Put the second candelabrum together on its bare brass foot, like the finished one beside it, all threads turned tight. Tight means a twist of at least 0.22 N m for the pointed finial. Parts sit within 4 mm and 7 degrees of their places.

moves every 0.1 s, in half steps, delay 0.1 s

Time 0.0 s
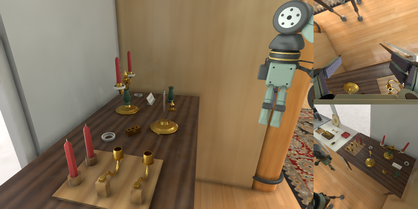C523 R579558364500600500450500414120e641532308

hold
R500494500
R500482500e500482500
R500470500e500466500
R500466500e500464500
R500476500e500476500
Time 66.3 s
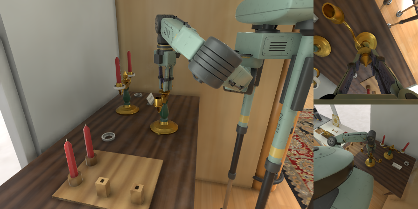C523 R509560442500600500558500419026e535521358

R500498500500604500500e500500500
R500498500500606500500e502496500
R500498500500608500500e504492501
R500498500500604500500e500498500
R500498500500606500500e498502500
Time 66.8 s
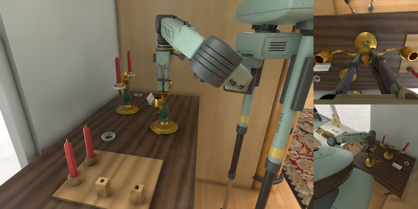C523 R509560442500600500463500407026e535521358

R500498500500606500500e498502501
R500498500500606500500e496506501
R500498500500604500500e496506501
R500498500500606500500e502496500
R500498500500608500500e504494499
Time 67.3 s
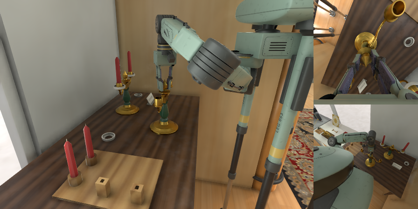C523 R509560442500600500402500481026e535522358

R500498502500604500500e500498500
R500498502500604500500e500498500
R500498502500604500500e502496500
R500498500500606500500e504494501
R500498502500608500500e500498500
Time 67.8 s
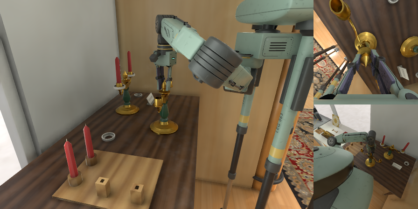C523 R509560442500600500431500572026e535521358

R500498502500608500500e498500501
R500498502500604500500e502494500
R500498502500606500500e496504501
R500496502500604500500e491510502
R500496502500606500500e498500501
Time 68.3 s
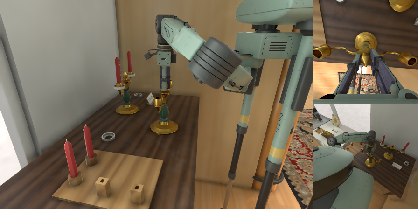C523 R509560442500600500524500597026e535522358

R500496502500604500500e491510502
R500496502500586500500
R500496502500560500500e478530505
R500496502500532500500
hold
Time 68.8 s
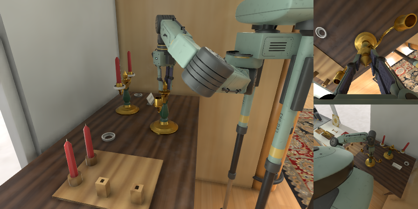C523 R509560442500600500585500553026e532527359

hold
R500498500
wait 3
R500498500500478500511
R500498502500452500500e517470496
R500498500500424500500e532450495
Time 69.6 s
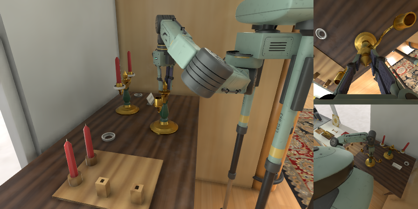C523 R509560442500600500582500557028e532527359

R500500500500404500500
R500500500500392500500e543438500
R500500500500390500500e535452500
R500500500500394500500e518476500
R500500500500394500500e500500498
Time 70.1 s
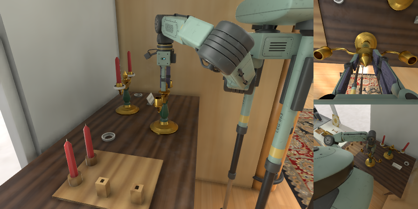C523 R509560442500600500507500600037e541513359

R500500500500394500500e497508497
R500500500500392500500e497508497
R500500500500394500500e499504498
R500500500500392500500e502498499
R500500500500392500500e504496499
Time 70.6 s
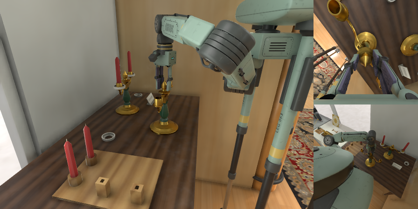C523 R509560442500600500420500560037e541513358

R500500500500394500500e498502500
R500500500500394500500e498502500
R500500500500392500500e502498500
R502500500500392500500e504496501
R500500500500390500500e500500500
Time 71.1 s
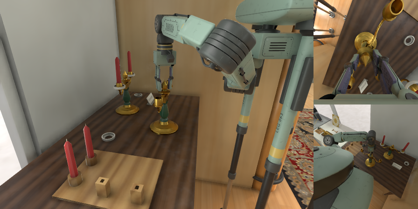C523 R509560442500600500407500464037e541512358

R500500500500392500500e498502500
R500500500500394500500e502496500
R500500500500392500500e504494501
R500500500500394500500e500500500
R500500500500394500500e498504500
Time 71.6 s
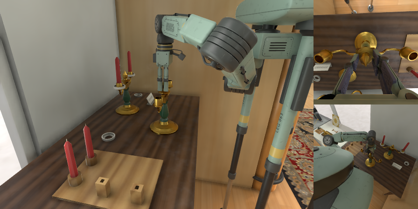C523 R509560442500600500484500401037e542512359

R500500500500392500500e494510499
R500500500500392500500e496506499
R500500500500392500500e500498500
R500500500500394500500e500500500
R500500500500398500500e510486500
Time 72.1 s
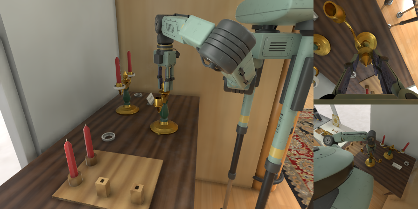C523 R509560442500600500575500434037e541512358

R500500500500416500500
R500498500500444500483
R500500500500490500500
R500500500500538500500
R500500500500574500500
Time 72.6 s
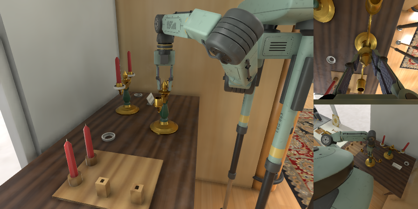C523 R509560442500600500599500488031e544508359

R500500500500598500500
R500500500502606500500e459564499
R500500500502610500500e480534499
R500500500500608500492e496504501
R500500500500606500500e498504500
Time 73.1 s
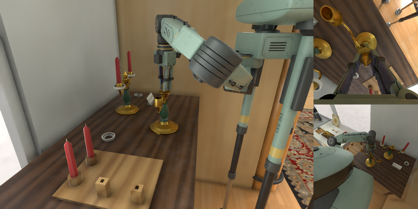C523 R509560442500600500554500416026e535521358

R500500500500608500500e498504500
R500500500500608500500e502496500
R498500500500610500500e504494499
R498500500500608500500e500502500
R498500500500608500500e498504500
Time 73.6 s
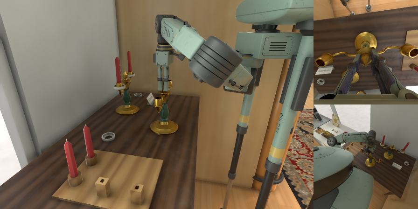C523 R509560442500600500456500410026e535521358

R500500502500610500500e500498500
R500500502500608500500e502494500
R500500502500608500500e498502500
R500498502500608500500e498502500
R500498502500604500500e502496499
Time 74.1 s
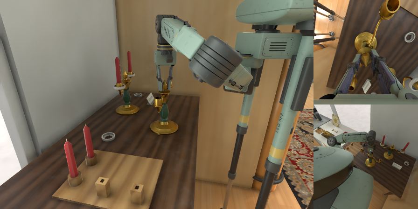C523 R509560442500600500400500491026e535521358

R500498502500578500500e500498500
R500498502500550500500e494508501
R500498502500538498500e500498500
R500498502500536498500e506488499
R500498502500534500500
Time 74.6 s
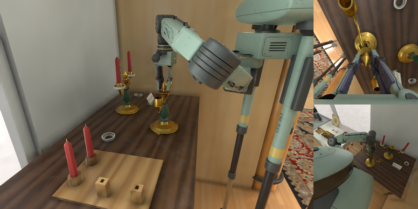C523 R509560442500600500417500555026e535521358

R500498502500540500500e494508501
R500498502500566500500e498500501
R500498502500592500500e502494500
R500498502500604500500e504492501
R500498502500608500500e500500500
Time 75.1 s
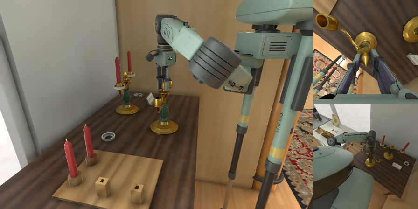C523 R509560442500600500459500591026e535521358

R500498502500610500500e496504501
R500498502500606500500e502494500
R500498500500578500500e502496500
R500498500500550500500
R500498500500538500500
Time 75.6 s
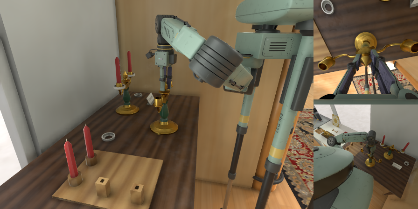C523 R509560442500600500548500588026e535521358

R500498502500536500500e487516503
R500498502500536500500
R500498500500538500500e500500500
R500498500500544500500e506490499
R500498500500546500500
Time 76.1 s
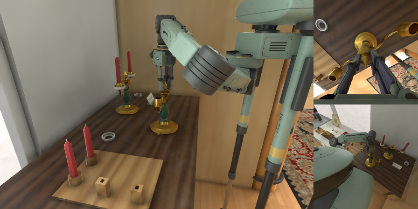C523 R509560442500600500576500565026e533525359

R500498500500530500500e493508503
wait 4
R500498500500500500500
R500496500
hold
hold
R500496500500478500511
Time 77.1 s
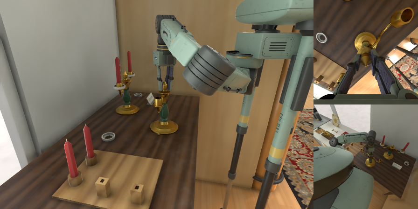C523 R509560442500600500589500546026e532526359

R500496500500450500500e519470496
R500496500500424500500e531450497
R500500500500402500500e542440498
R500500500500392500500
R502500500500392500500e522468501
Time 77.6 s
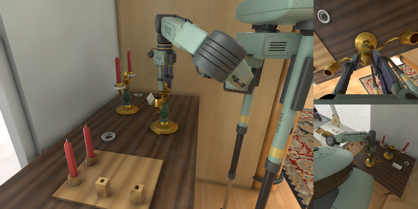C523 R509559442500600500552500586037e538516358

R500500500500390500500e506492499
R500500500500390500500e499504498
R500500500500390500500e502500499
R500500500500392500500e500502498
R500500500500394500500e499504498
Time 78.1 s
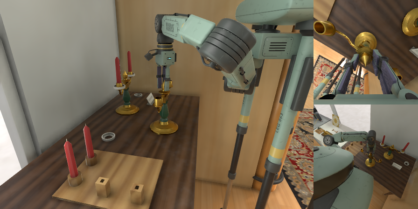C523 R509559442500600500453500588037e541512359

R500500500500392500500e496506499
R500500500500392500500e498504500
R500500500500392500500e502496500
R500500500500390500500e504492501
R500500500500392500500e500500500
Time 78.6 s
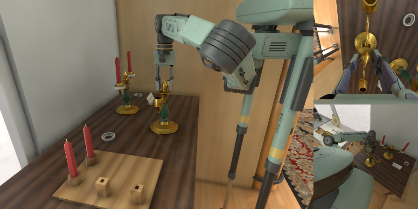C523 R509559442500600500400500506037e541512358

R500500500500394500500e498504500
R500500500500392500500e494508501
R500500500500392500500e498502500
R500500500500392500500e502496500
R500500500500390500500e500500500
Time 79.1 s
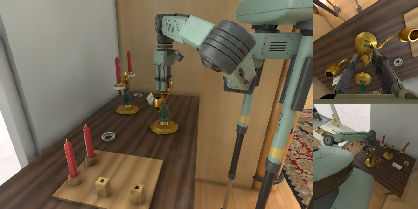C523 R509559442500600500443500418037e541513358

R500500500500390500500e500502500
R500500500500390500500e504496501
R500500500500390500500e504494501
R500500500500392500500e500500500
R500500500500390500500e498502500
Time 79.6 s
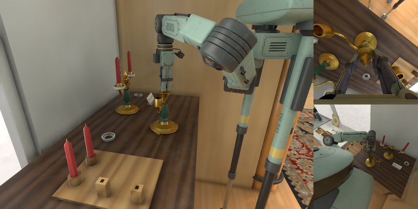C523 R509559442500600500541500409037e542512358

R500500500500390500500e502496500
R500500500500394500500e504494501
R500500500500416500500
R500500500500442500483
R500498500500490500500
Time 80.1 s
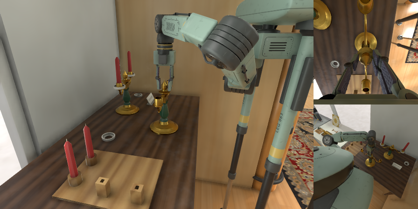C523 R509560442500600500598500482037e543510359

R500500500500536500500
R500500500500574500500
R500500500500598500500
R500500500500606500500e461558499
R500500500500610500500e479530501
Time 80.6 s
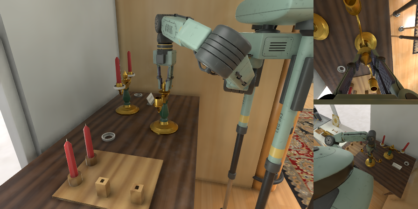C523 R509559442500600500584500446027e538517358

R500500500500610500490e496506499
R500500500500606500500e502498499
R500500500500608500500e500502500
R500500500500610500500e498504500
R500500500500608500500e502496500
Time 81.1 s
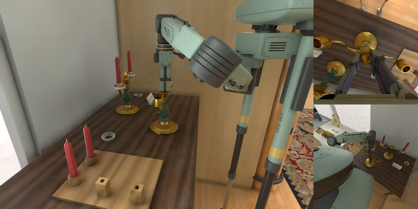C523 R509559442500600500497500400026e535521358

R500500500500610500500e502498499
R500500500500610500500e498504500
R500500500500608500500e498504500
R500500500500608500500e502496500
R500500500500610500500e504494501
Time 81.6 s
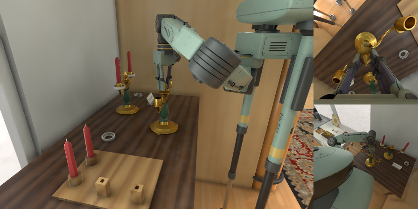C523 R509559442500600500413500451026e535522358

R500500500500610500500e500500502
R500500500500608500500e496506501
R500500500500610500500e500498502
R498500500500610500500e502496500
R498500500500608500500e500500502
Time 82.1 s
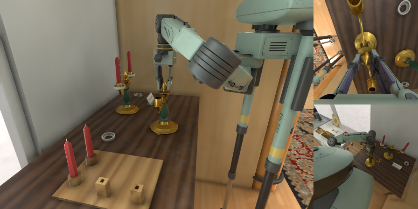C523 R509559442500600500413500550026e535521358

R500500500500610500500e498502501
R500500502500608500500e500498502
R500500502500608500500e501494502
R500500500500606500500e498502501
R500500500500608500500e496504501
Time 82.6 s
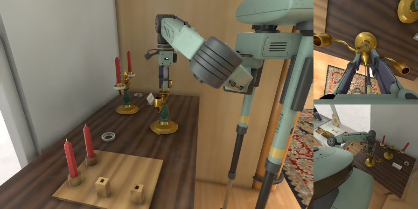C523 R509560442500600500498500600026e535521358

R500500502500610500500e500496502
R500500502500606500500e492512500
R500500502500588500500
R500498502500562500500e476534505
R500498502500534500500
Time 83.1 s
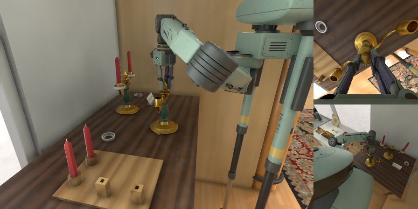C523 R509560442500600500580500560026e533525359

hold
hold
R500498502500476500511
R500498502500450500500e520468494
R500500500500422500500
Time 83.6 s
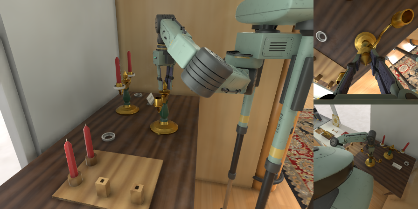C523 R509560442500600500585500552027e531527359

R500500498500402500500e542442496
R500500500500392500500e548432499
R500500500500392500500e527462500
R500500500500390500500e508490500
R500500500500392500500e504498499
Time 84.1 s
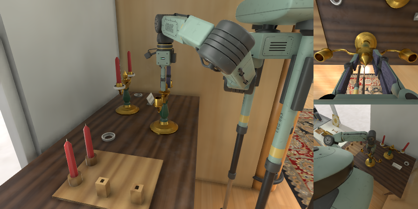C523 R509559442500600500512500599037e541513359

R500500500500392500500e504496499
R500500500500392500500e500500498
R500500500500394500500e498502500
R500500500500392500500e502498500
R500500500500392500500e500502500
